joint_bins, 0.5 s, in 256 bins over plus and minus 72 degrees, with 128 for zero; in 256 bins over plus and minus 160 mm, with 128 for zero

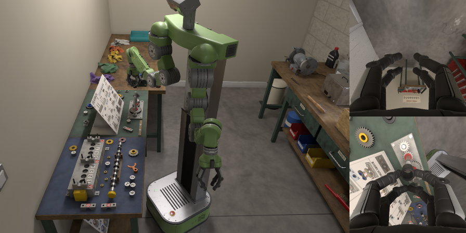R joints 86 -38 85 63 124 144 -92, 105 -540 1032, 1 0 -100, -63 78 0, 24, tips 18 -19 147, 18 20 146, -18 6 142, -18 -6 142. L joints 62 -11 49 101 112 157 22, 281 569 1123, 18 33 -93, -88 47 0, 23, tips 19 19 147, 18 -20 146, -18 -20 147, -18 20 147. Torso joints 844. Base. Camera 850 1095 2023, -47 -67 -58, -84 54 5

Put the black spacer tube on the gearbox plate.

129 130 121 129 132 122 131 18 128 128 128 128 128 128 128 128 128 128 128 128 128 128 128 128 128 128 128 46 128 128 128 128 128 128 128 128 128 128 128 128 128 128 128 128
